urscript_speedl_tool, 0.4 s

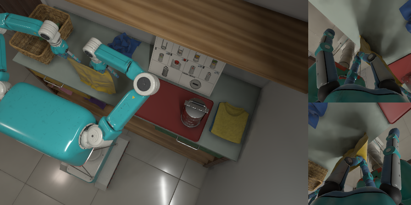R -270 1073 570, -1 100 1, -41 1 -91, 0, tips 0 1 122, 83 0 119, 0 7 128, -76 0 122. L -481 1076 660, 0 100 -1, 41 1 91, 0, tips 0 4 124, 75 0 122, 0 -3 127, -85 0 118. Base. Camera 1330, 0 94 34, 100 0 0

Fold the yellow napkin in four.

speedl(in_tool([-0.009, -0.069, 0.065, 0.00, 0.00, 0.00]), a=5) # right
rq_move(254) # right
set_thumb([0.000, 0.000, 0.000]) # right
set_index([0.000, 0.000, 0.000]) # right
set_middle([0.000, 0.000, 0.000]) # right
set_ring([0.000, 0.000, 0.000]) # right
speedl(in_tool([0.010, 0.070, 0.064, 0.00, 0.00, 0.00]), a=5) # left
rq_move(255) # left
set_thumb([0.000, 0.000, 0.000]) # left
set_index([0.000, 0.000, 0.000]) # left
set_middle([0.000, 0.000, 0.000]) # left
set_ring([0.000, 0.000, 0.000]) # left
set_base([0.000, 0.000, 0.000])
